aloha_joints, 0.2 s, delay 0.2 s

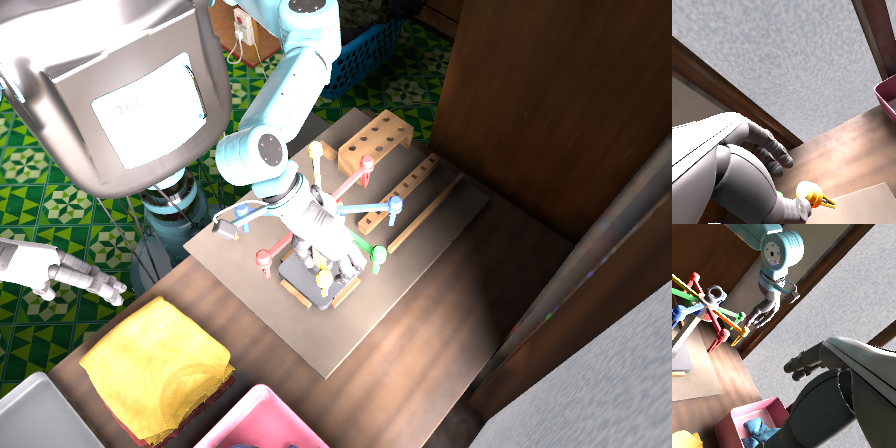R joints 58 86 -33 124 101 -50 -3, 447 -282 353, 26 22 -94, 72 61 34, 96, tips 15 -12 123, 21 106 124, 4 106 125. L joints 104 -1 -90 61 59 -91 84, 616 1 291, 1 1 -100, -92 -40 -1, 37, tips 15 -21 124, 21 -73 125, 4 -73 125. Torso joints 322. Base. Camera 879 -238 991, -37 37 -85, 68 73 2
[1.823, -0.021, -1.563, 1.063, 1.036, -1.584, 1.466, 0.38, 0.015, -0.021, 0.124, 0.021, -0.073, 0.125, 0.004, -0.073, 0.125, 1.019, 1.505, -0.584, 2.165, 1.761, -0.867, -0.049, 1.00, 0.015, -0.012, 0.123, 0.021, 0.106, 0.124, 0.004, 0.106, 0.125, 0.322, 0.000, 0.000, 0.000]

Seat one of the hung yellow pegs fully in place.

[1.786, -0.015, -1.576, 1.081, 1.010, -1.566, 1.491, 0.38, 0.015, -0.021, 0.124, 0.021, -0.073, 0.125, 0.004, -0.073, 0.125, 1.019, 1.505, -0.584, 2.165, 1.761, -0.867, -0.049, 1.00, 0.015, -0.012, 0.123, 0.021, 0.106, 0.124, 0.004, 0.106, 0.125, 0.322, 0.000, 0.000, 0.000]
